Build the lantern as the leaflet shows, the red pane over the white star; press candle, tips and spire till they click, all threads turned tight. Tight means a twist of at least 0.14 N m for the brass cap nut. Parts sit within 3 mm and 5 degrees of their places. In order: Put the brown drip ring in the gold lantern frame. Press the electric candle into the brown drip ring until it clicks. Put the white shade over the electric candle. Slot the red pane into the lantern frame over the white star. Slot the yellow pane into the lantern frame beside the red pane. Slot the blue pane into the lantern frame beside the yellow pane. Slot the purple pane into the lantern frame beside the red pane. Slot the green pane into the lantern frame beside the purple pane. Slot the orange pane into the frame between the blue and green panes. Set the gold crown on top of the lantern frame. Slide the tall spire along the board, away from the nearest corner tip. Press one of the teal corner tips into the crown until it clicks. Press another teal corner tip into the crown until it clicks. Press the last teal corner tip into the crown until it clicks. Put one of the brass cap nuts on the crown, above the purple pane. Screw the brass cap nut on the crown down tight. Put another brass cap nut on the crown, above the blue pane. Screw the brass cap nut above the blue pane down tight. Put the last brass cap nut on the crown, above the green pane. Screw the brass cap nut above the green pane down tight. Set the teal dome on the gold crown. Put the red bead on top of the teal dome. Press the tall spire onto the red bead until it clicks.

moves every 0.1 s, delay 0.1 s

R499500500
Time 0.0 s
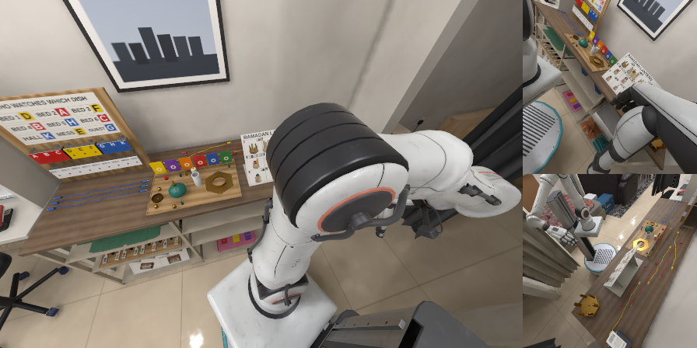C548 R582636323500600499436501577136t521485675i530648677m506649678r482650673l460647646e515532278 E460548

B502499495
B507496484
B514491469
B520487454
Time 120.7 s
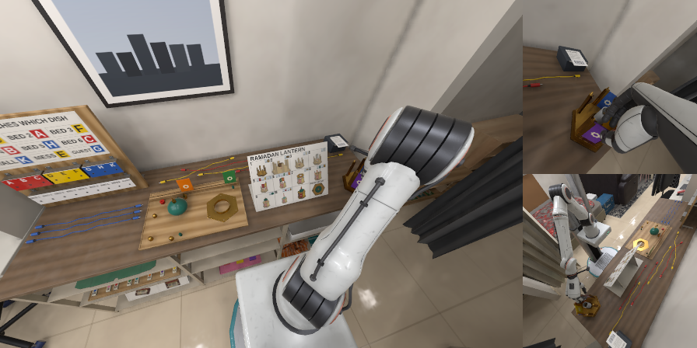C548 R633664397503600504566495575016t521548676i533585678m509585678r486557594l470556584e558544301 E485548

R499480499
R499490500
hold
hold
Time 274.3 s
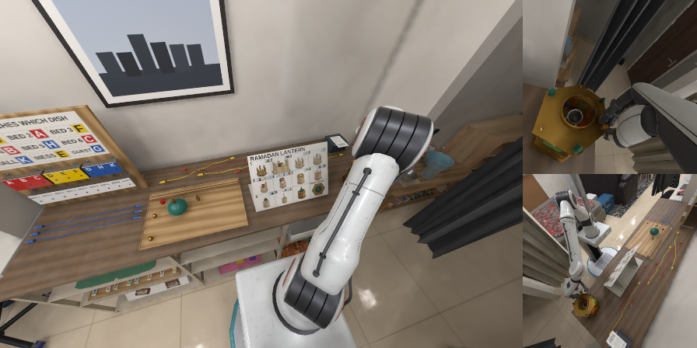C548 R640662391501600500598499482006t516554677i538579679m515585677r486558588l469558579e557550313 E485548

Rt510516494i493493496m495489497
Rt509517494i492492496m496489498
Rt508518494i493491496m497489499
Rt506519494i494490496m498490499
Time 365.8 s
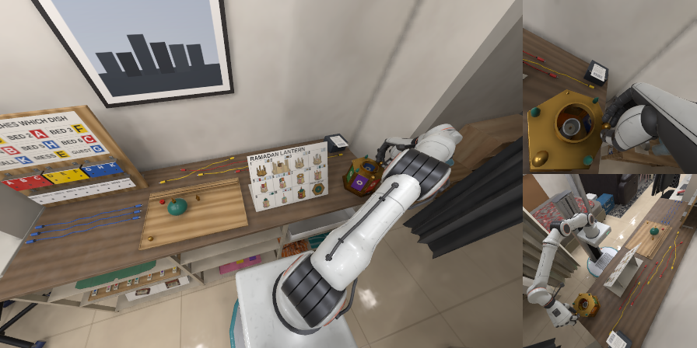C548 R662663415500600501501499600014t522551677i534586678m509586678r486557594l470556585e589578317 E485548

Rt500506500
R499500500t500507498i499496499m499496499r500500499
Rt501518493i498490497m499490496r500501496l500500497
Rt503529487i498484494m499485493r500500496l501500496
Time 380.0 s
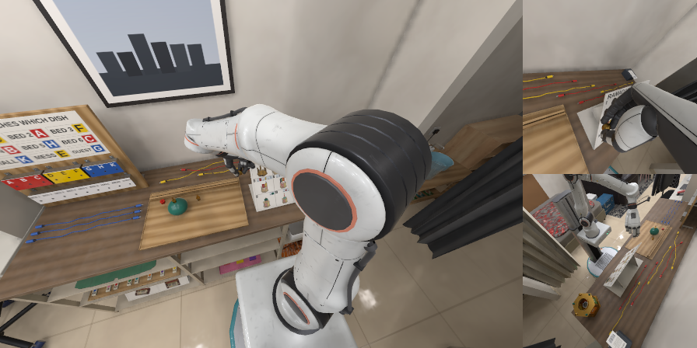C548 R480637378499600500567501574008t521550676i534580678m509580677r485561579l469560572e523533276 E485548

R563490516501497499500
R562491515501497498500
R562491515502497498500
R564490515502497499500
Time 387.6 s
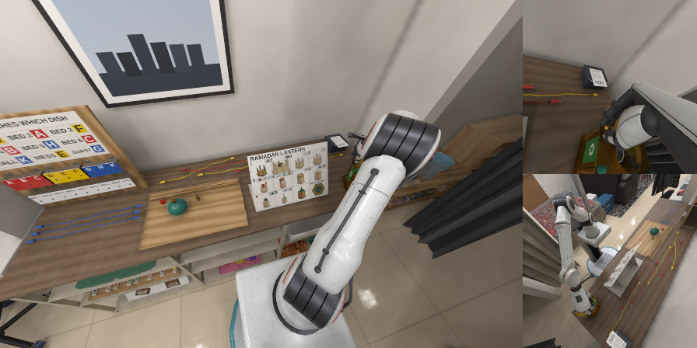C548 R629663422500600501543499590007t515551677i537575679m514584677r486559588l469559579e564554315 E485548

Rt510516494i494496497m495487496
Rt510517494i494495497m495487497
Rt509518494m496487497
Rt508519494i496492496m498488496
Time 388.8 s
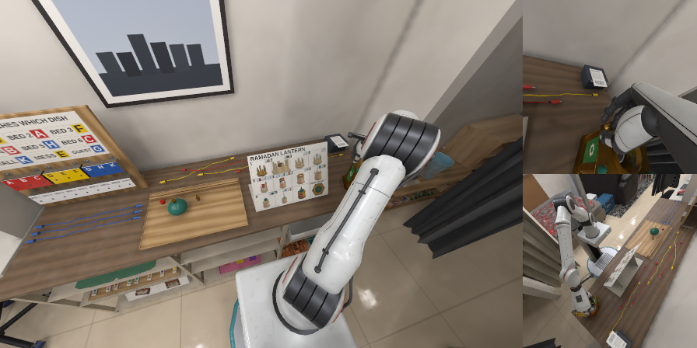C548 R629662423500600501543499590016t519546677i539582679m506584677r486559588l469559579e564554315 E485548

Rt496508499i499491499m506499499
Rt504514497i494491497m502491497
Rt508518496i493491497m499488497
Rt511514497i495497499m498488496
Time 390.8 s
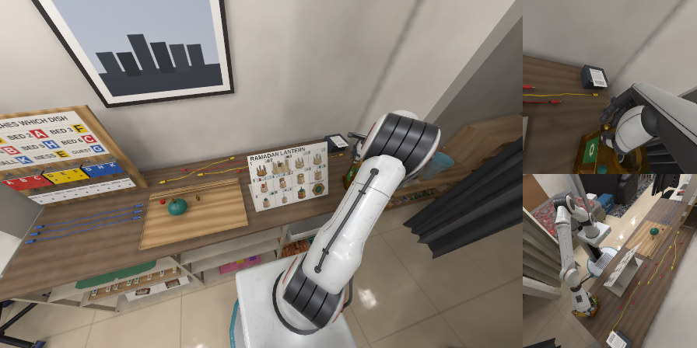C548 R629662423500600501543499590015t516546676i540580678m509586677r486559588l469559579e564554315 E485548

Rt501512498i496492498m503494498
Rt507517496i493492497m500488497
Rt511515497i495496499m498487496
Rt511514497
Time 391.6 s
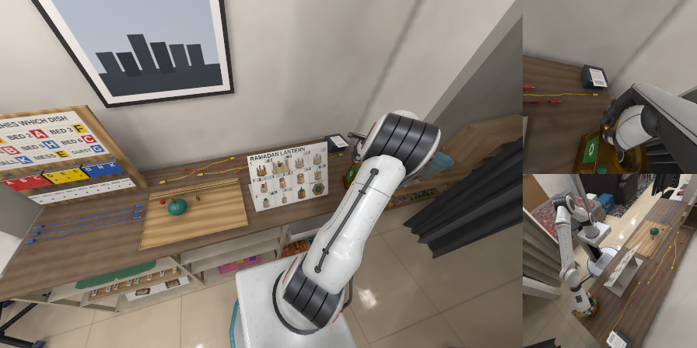C548 R629662423500600501543499590008t516551676i536577678m513583677r486559588l469559579e564554315 E485548

Rt510518494i494495497m495487497
Rt509519494i494493496m497488497
Rt507519494m498489497
Rt503502499i498501499m498498500
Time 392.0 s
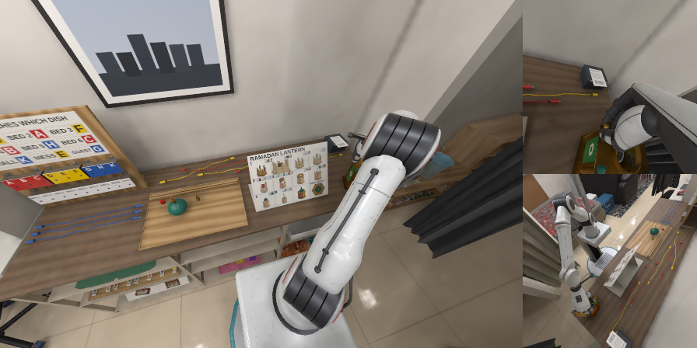C548 R629662422500600501543499590008t526550677i530584678m507575677r486559588l469559579e564554315 E485548

Rt502499499i501502499m496501500
Rt502497500i502504500m495502501
Rt500497500i503502500m497503500
Rt493497500i507497500m502507500
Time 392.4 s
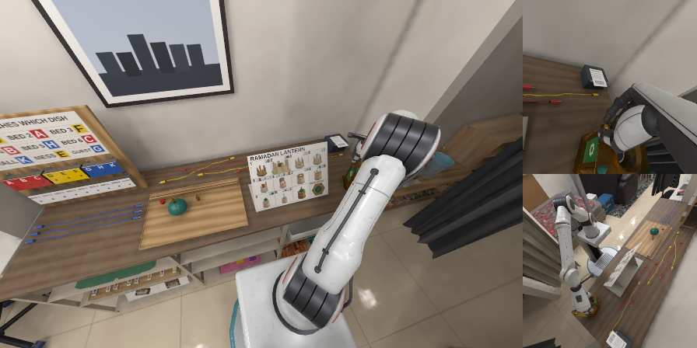C548 R629663423500600501543499590012t529548676i530587678m502576677r486559588l469559579e564554315 E485548

Rt486499500i509491500m507511500
Rt484501500i508488500m510511500
Rt490504500i503490500m509506500
Rt498509499i498492499m505497499
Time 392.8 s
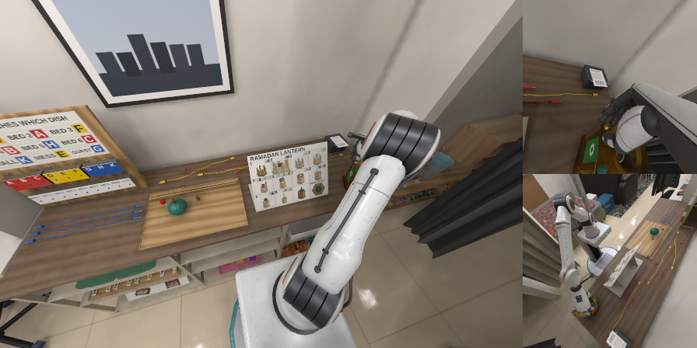C548 R629663423500600501543499590014t513547677i541577678m511588677r486559588l469559579e564554315 E485548

Rt505515497i494492498m501490498
Rt508518496i493492497m499488497
Rt511514497i496496499m498488496
Rt511514496i497497498
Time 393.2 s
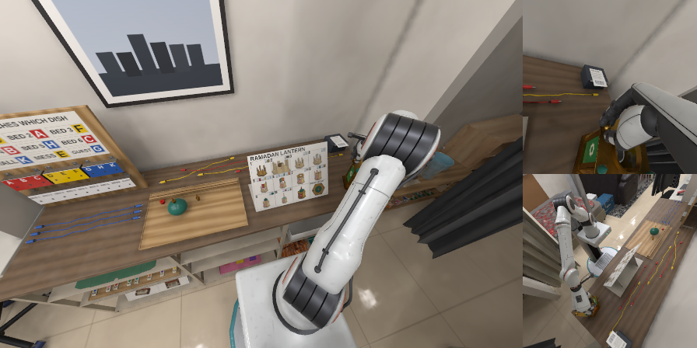C548 R629663423500600501543499590005t512552676i537573678m515585677r486559588l469559579e564554315 E485548

Ri496497498m496488496
Rt510516495i495496497m495488496
Rt510517494i495496496m495488496
Rt510517494i494495496m495487496
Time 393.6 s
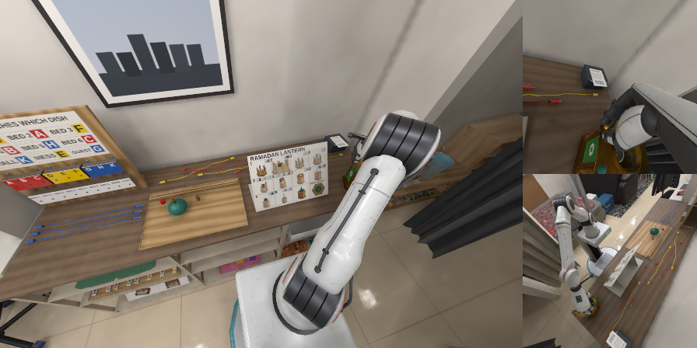C548 R629663422500600501543499590008t518551677i535578679m512582677r486559588l469559579e564554315 E485548

Rt509518494m496487497
Rt507519494i495493497m498488497
Rt505519494i496491497m499489497
Rt503500500i499502500m497499500
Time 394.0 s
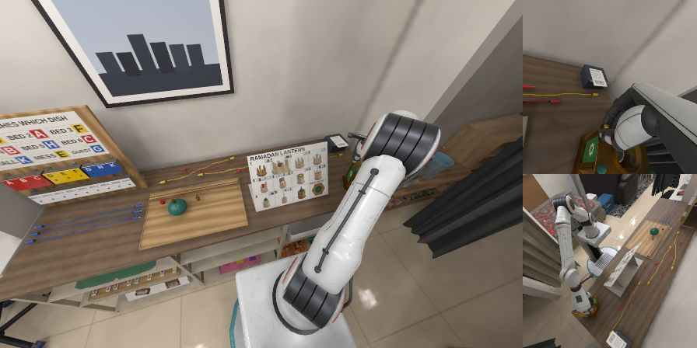C548 R629663422500600501543499590008t525550677i530583678m507576677r486559588l469559579e564554315 E485548

Rt503497499i502504499m495501500
Rt502497499i503503499m496503500
Rt497497500i505500500m499506500
Rt489498500i508494500m505509500
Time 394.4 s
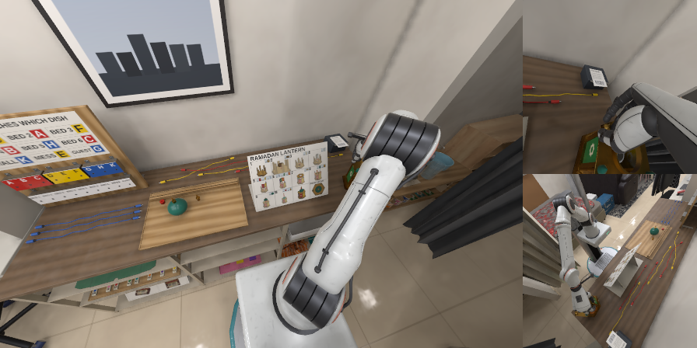C548 R629662423500600501543499590013t528548676i531587678m502577677r486559588l469559579e564554315 E485548

Rt485500500i509489500m510511500
Rt486502500i506489500m510508500
Rt494507499i501491499m507501499
Rt503513498i495492498m502493498
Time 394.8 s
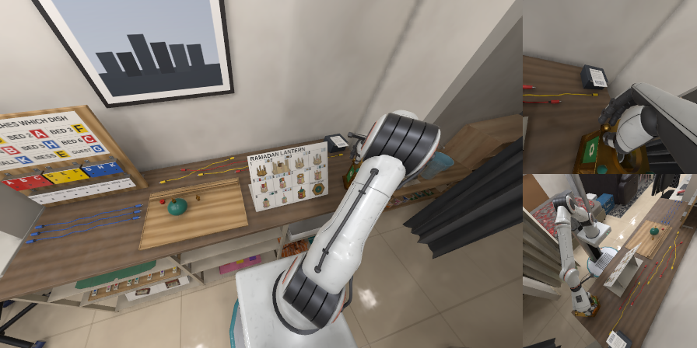C548 R629662423500600501543499590013t511548676i542576678m512588677r486559588l469559579e564554315 E485548

Rt508518496i493491497m500488497
Rt511515497i495496499m498487496
Ri496497499
Rt511515496i496497498m496488496
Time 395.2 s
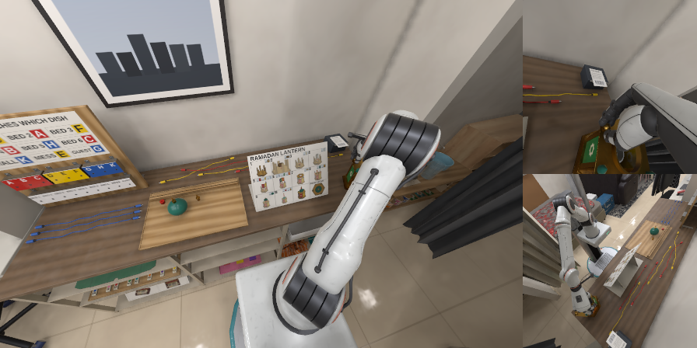C548 R629662423500600501543499590006t513552676i537574678m515584677r486559588l469559579e564554315 E485548

Rt511516495i495496497m495488496
Rt511516495i495496497
Rt509517494i494495497m495488497
Rt508518494i494494496m496488497
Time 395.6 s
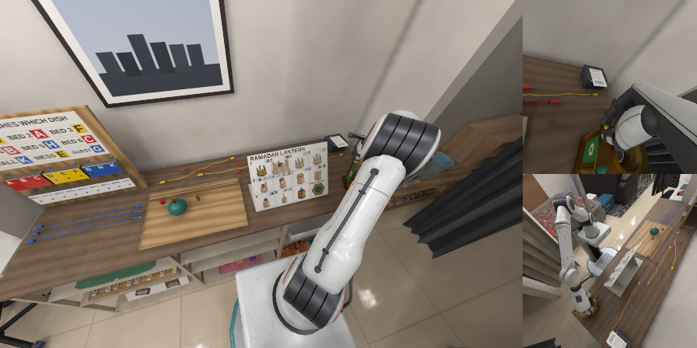C548 R629662422500600501543499590009t520550677i535580679m511581677r486559588l469559579e564554315 E485548

Rt507519494i494493496m497488497
Rm499489497
Rt502501500i499501500m498499501
Rt502498499i501503499m496501500
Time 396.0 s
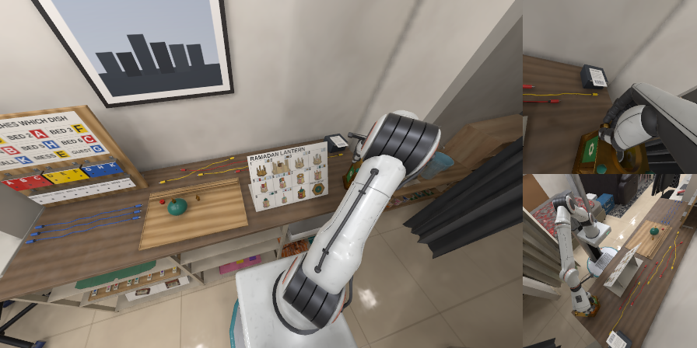C548 R629663422500600501543499590007t527551677i528584678m506574677r486559588l469559579e564554315 E485548

Rt502497499i502503499m495502500
Rt499497499i504501499m497504500
Rt492497500i508496500m502508500
Rt485499500i510491500m508511500
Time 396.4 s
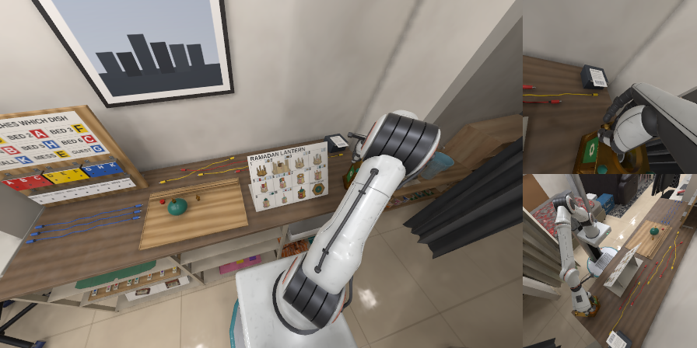C548 R629662423500600501543499590014t528547676i532587678m502578677r486559588l469559579e564554315 E485548

Rt484502500i507488500m511510500
Rt491505500i502491500m509504500
Rt500510499i497492499m504496499
Rt506516497i494492498m501489497
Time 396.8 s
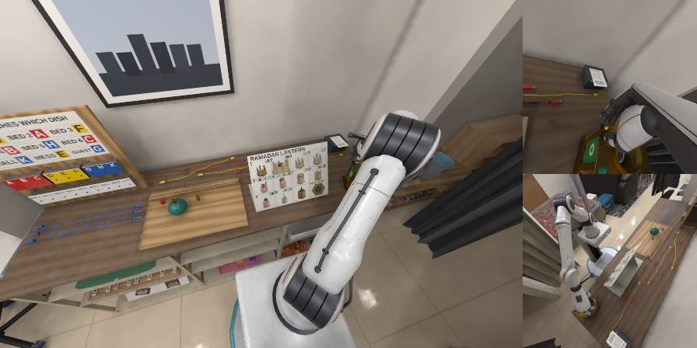C548 R629663423500600501543499590010t511550676i541575678m514588677r486559588l469559579e564554315 E485548

Rt508518496i493492498m499489497
Rt511514497i496496499m497488496
Rt511514496i496497498
Rt511515496m496488496
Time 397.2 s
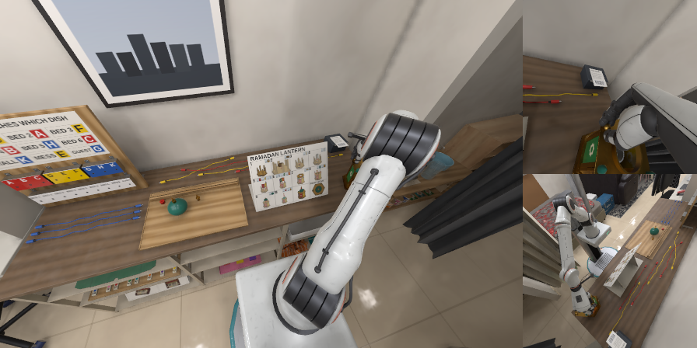C548 R629662423500600501543499590006t514552677i537574679m514584677r486559588l469559579e564554315 E485548

Rt511516495i495496497m495488496
Rt510517494i495495496m495487496
Rt510517494i494495497m496487497
Rt509518494i494494497m497487497
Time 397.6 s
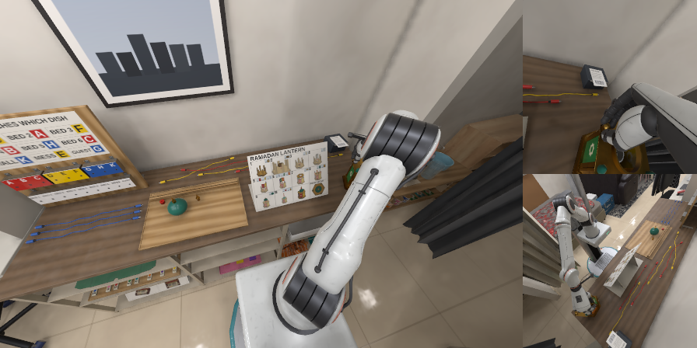C548 R629663422500600501543499590009t519550677i534580678m510581677r486559588l469559579e564554315 E485548

Rm498488497
Rt505519494i496491496m499490497
Rt502500499i500502499m496500500
Rt502497499i502504499m494502500
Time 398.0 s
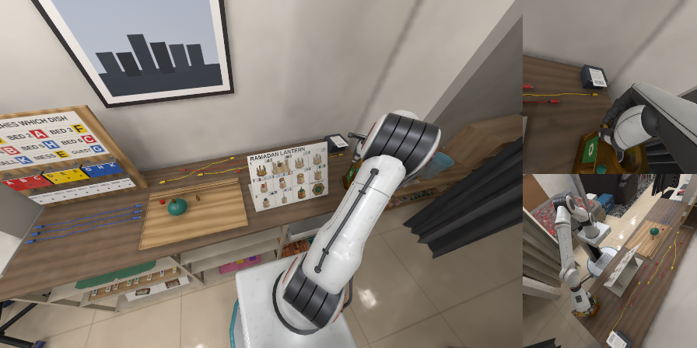C548 R629662422500600501543499590007t528550677i528584679m506574677r486559588l469559579e564554315 E485548

Rt500497499i503503499m495504500
Rt495497500i506499500m500507500
Rt488498500i509493500m507510500
Rt484501500i509488500m511511500
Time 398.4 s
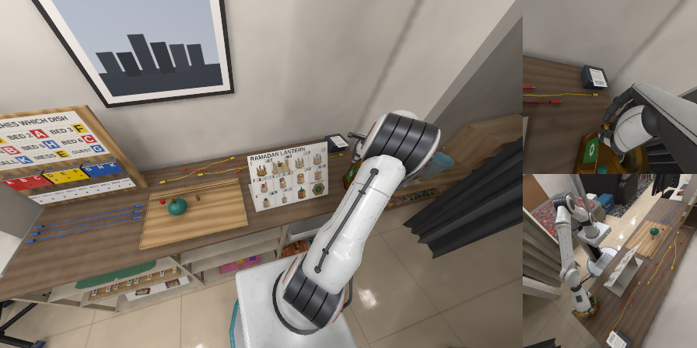C548 R629662423500600501543499590015t525547676i534586678m502580677r486559588l469559579e564554315 E485548

Rt488503500i505489500m510507500
Rt496508499i499491499m505499499
Rt504514498i494492498m502491498
Rt507517496i493492497m499488497
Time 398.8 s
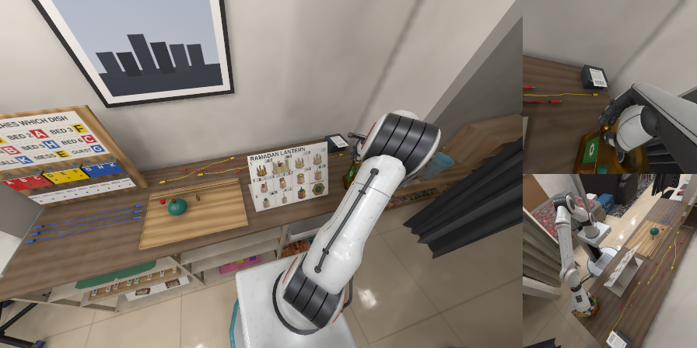C548 R629663423500600501543499590007t512551676i540573678m514586676r486559588l469559579e564554315 E485548

Rt510514497i495497499m498488496
Rt511514497m497488496
Rt511515496i496497498m496488496
Rt511516495i496496497m495488496
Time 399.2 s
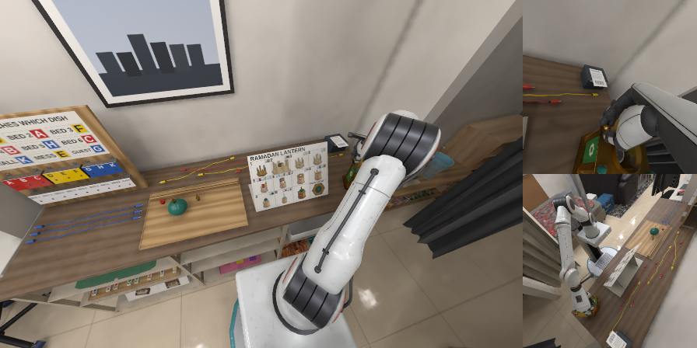C548 R629662423500600501543499590007t514551677i537575679m514584677r486559588l469559579e564554315 E485548

Rt510517494i495496496m495488496
Rt509517494i494495497m496487497
Rt508518494i494493496m497488497
Rt507519494i495492496m498488497
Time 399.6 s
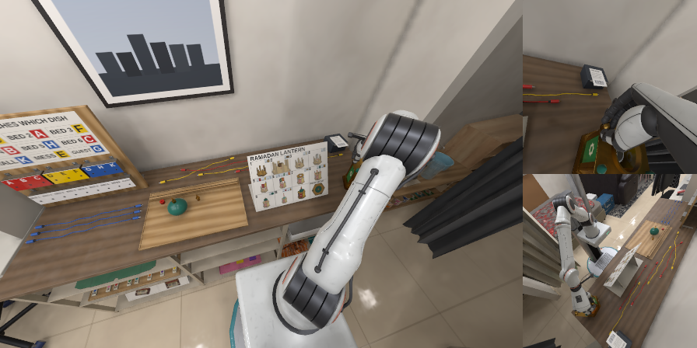C548 R629663422500600501543499590009t523550677i532582679m508579677r486559588l469559579e564554315 E485548

Ri496491496
Rt503501499i499501499m498499500
Rt502498500i501503500m495501501
Rt501497500i502503500m495502501
